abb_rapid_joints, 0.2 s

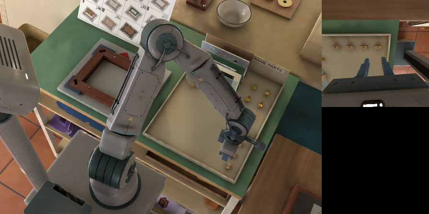R joints -7 42 -61 126 55 45 -5, 357 -265 88, 0 0 -100, -100 -7 0, 34. Torso joints 581. Base. Camera -280 -302 1319, 47 23 -85, 49 -87 4
MoveAbsJ [-7.4,42.1,-60.9,126.0,55.1,45.5,-5.2], vmax, fine, tool0;
g_MoveTo 34.1;
Set_torso [581.5];
Set_base [0.0,0.0,0.0];

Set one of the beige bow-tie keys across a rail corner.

MoveAbsJ [-1.9,45.1,-58.5,123.5,57.6,45.6,-5.1], vmax, fine, tool0;
